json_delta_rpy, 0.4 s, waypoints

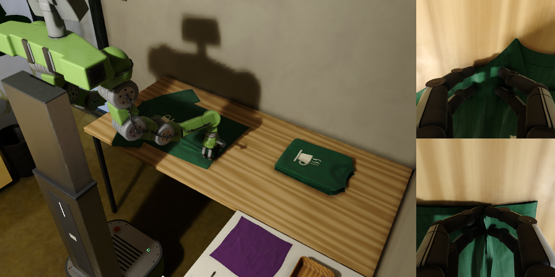R 523 -306 12, 0 0 -100, -100 0 0, 1, tips 18 -11 142, 18 6 140, -18 9 141, -18 -9 141. L 525 298 16, 0 0 -100, 100 0 0, 36, tips 18 27 146, 18 -25 147, -18 -24 146, -18 24 146. Base. Camera -651 -1101 1305, 63 44 -64, 57 -82 0

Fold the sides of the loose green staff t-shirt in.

{"right": {"position": {"x": 0.1, "y": 0.0, "z": -0.4}, "rotation": {"roll": -0.1, "pitch": 0.0, "yaw": 0.0}, "grip": 0.04, "thumb": {"thumb_x": 0.0, "thumb_y": -3.0, "thumb_z": 2.9}, "index": {"index_x": 0.0, "index_y": 4.4, "index_z": 4.1}, "middle": {"middle_x": 0.0, "middle_y": 1.8, "middle_z": 3.2}, "ring": {"ring_x": 0.0, "ring_y": -1.9, "ring_z": 2.7}}, "left": {"position": {"x": -1.0, "y": 0.3, "z": -3.0}, "rotation": {"roll": 0.0, "pitch": 0.2, "yaw": 0.0}, "grip": 0.25, "thumb": {"thumb_x": 0.0, "thumb_y": -4.4, "thumb_z": -1.0}, "index": {"index_x": 0.0, "index_y": 7.2, "index_z": -2.5}, "middle": {"middle_x": 0.0, "middle_y": 3.5, "middle_z": -1.8}, "ring": {"ring_x": 0.0, "ring_y": -4.1, "ring_z": -1.8}}}
